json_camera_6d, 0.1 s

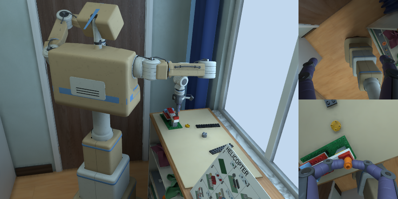R 178 94 1716, -3 89 46, -24 45 -86, 10, tips 0 -14 129, 0 13 130. L -318 -218 1849, -3 89 46, 95 16 -25, 126, tips 0 75 146, 0 -74 147. Base. Camera 1857, 3 -88 -46
{"right": {"position": [0.178, 0.094, 1.716], "rotation": [0.971, 0.132, -0.199, -0.238, 0.445, -0.863], "gripper": 0.010, "thumb": [0.000, -0.014, 0.129], "index": [0.000, 0.013, 0.130]}, "left": {"position": [-0.318, -0.218, 1.849], "rotation": [0.301, -0.434, 0.849, 0.953, 0.164, -0.254], "gripper": 0.126, "thumb": [0.000, 0.075, 0.146], "index": [0.000, -0.074, 0.147]}, "base": [0.000, 0.000, 0.000]}

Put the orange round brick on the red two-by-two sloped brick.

{"right": {"position": [0.178, 0.096, 1.717], "rotation": [0.971, 0.132, -0.199, -0.237, 0.446, -0.863], "gripper": 0.000, "thumb": [0.000, -0.009, 0.126], "index": [0.000, 0.004, 0.126]}, "left": {"position": [-0.318, -0.218, 1.850], "rotation": [0.301, -0.433, 0.850, 0.953, 0.164, -0.254], "gripper": 0.126, "thumb": [0.000, 0.075, 0.146], "index": [0.000, -0.074, 0.147]}, "base": [0.000, 0.000, 0.000]}
